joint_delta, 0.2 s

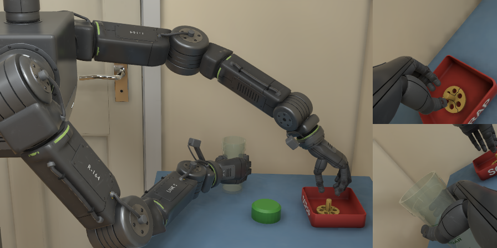R joints 29 -3 -67 74 -49 -22 160, 494 242 897, 17 97 -16, 98 -17 1, 24, tips 13 16 103, 18 55 104, 4 51 104, -10 59 101, -22 67 92. L joints 85 16 -113 54 79 -33 34, 693 85 882, 0 1 -100, -95 31 0, 22, tips 12 -22 105, 18 -57 106, 4 -56 105, -11 -51 102, -24 -54 92. Torso joints 749. Base. Camera 287 -1091 1466, 6 94 -34, 100 -6 1

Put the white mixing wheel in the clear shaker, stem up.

R495498505493487507508485t498524495i500484495m500495498r500494499l503501500 L573536513572530445489509t501504500i500496500m500495500r500490500l500492500 B500500500
